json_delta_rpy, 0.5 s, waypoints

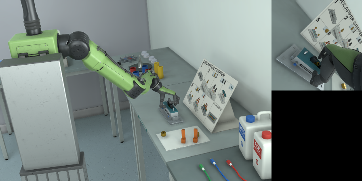R 391 -590 53, -22 -5 -97, 16 -99 1, 30, tips 16 16 107, 16 78 108, 6 44 73, -10 41 65. Base. Camera -1482 -344 979, 92 -3 -39, -7 -99 -10

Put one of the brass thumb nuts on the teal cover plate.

{"arm": {"position": {"x": -0.1, "y": -0.1, "z": 18.6}, "rotation": {"roll": 0.0, "pitch": 0.0, "yaw": -0.1}, "grip": 0.32, "thumb": {"thumb_x": -0.3, "thumb_y": 0.0, "thumb_z": 0.1}, "index": {"index_x": -0.1, "index_y": 0.1, "index_z": 0.0}, "middle": {"middle_x": 0.0, "middle_y": 0.1, "middle_z": 1.3}, "ring": {"ring_x": 0.0, "ring_y": -0.5, "ring_z": 1.2}}, "base": {"forward": -0.1, "left": 0.0, "turn_left": 0.0}}
